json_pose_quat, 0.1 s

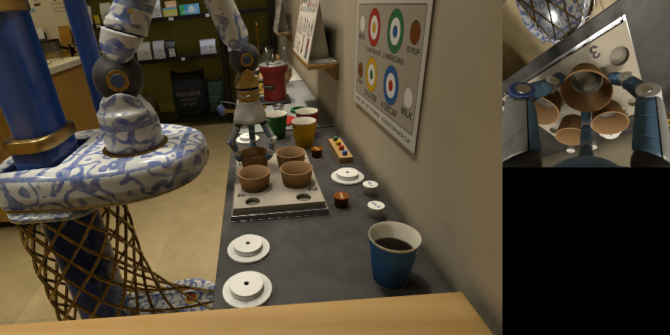R 351 65 83, 0 0 -100, 87 50 0, 72, tips 0 -43 147, 39 21 146, -39 22 146. Base. Camera 369 -808 453, -3 90 -43, 100 -1 -9
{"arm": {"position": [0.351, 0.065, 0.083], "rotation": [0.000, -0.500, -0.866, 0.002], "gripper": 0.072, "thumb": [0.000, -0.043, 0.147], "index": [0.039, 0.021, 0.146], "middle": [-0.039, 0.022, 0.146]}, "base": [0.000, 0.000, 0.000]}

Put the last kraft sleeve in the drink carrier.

{"arm": {"position": [0.350, 0.065, 0.081], "gripper": 0.057, "thumb": [0.000, -0.032, 0.145], "index": [0.025, 0.013, 0.143], "middle": [-0.025, 0.014, 0.144]}}
